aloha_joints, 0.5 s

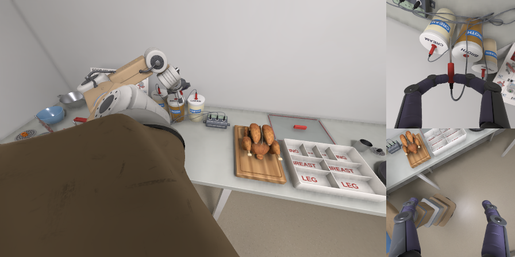R joints 18 116 19 141 -53 35 -129, 284 -292 413, 36 38 -85, 48 -86 -18, 126, tips 0 -74 146, 0 74 147. L joints -57 62 74 117 -78 -48 71, 244 723 265, 37 66 -66, -93 23 -30, 7, tips 0 13 130, 0 -11 131. Torso joints 652. Base. Head 67 45. Camera 43 76 645, 28 65 -70, 92 -39 0
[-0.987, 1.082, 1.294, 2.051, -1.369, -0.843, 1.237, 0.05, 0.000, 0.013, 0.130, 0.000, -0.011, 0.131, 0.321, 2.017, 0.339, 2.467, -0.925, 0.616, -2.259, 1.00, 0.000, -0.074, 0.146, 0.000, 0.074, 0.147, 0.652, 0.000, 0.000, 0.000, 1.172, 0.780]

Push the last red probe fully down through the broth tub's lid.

[-0.907, 1.328, 1.102, 1.607, -1.335, -0.970, 1.039, 0.00, 0.000, -0.008, 0.114, 0.000, 0.021, 0.103, 0.324, 2.016, 0.338, 2.468, -0.927, 0.617, -2.258, 1.00, 0.000, -0.074, 0.146, 0.000, 0.074, 0.147, 0.653, 0.000, 0.000, 0.000, 1.170, 0.779]
